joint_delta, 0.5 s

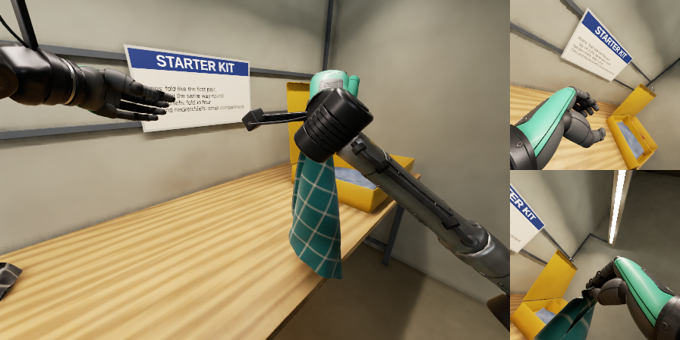R joints 83 17 -50 110 -15 -89 51, 599 -52 1292, 88 -15 -45, 44 -7 89, 0, tips 15 43 124, 25 50 126, 4 48 126, -13 47 122, -28 49 110. L joints 136 83 -87 121 70 -57 121, 524 264 1326, 68 -69 -26, -71 -70 0, 36, tips 15 -21 124, 21 -72 125, 4 -72 125, -13 -73 122, -28 -74 110. Torso joints 225. Base. Head 10 12. Camera 161 16 1315, 92 17 -35, 17 -99 -3

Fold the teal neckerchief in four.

R592467584441647442411500t503521491i494487494m501492496r500500500l500500500 L466596479563485591496501t500500500i500500500m500500500r500500500l500500500 B500500500
